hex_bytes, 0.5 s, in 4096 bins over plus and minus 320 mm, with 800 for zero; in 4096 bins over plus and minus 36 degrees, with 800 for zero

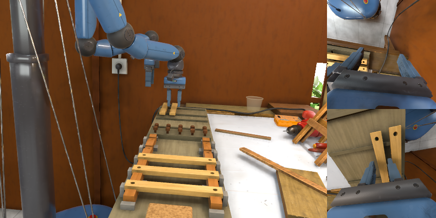R 59 276 1253, 0 100 0, -100 0 9, 35. L -63 212 1436, 0 100 -1, 9 1 100, 94. Base. Camera 349, 1 24 97, 100 -4 0

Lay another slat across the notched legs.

8017FD889800800800A16800800800800800800012800800800
